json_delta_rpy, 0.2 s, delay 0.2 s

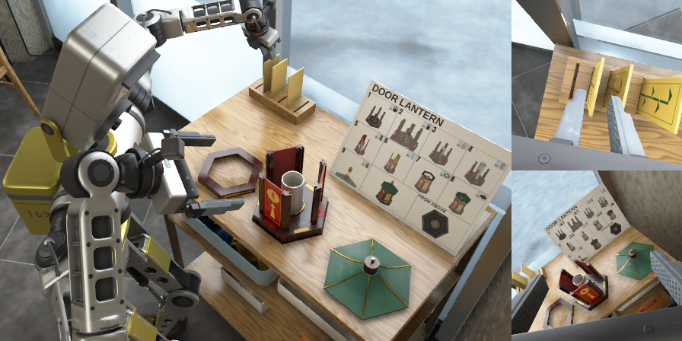R 322 -167 547, 73 49 -48, 43 -87 -24, 110. L 373 662 192, 23 32 -92, 75 -66 -4, 24. Base. Camera 410 -696 1133, -4 67 -74, 100 5 -1

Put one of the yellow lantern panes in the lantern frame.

{"left": {"position": {"x": 2.9, "y": 4.8, "z": -13.3}, "rotation": {"roll": 0.0, "pitch": 0.0, "yaw": -0.5}}}
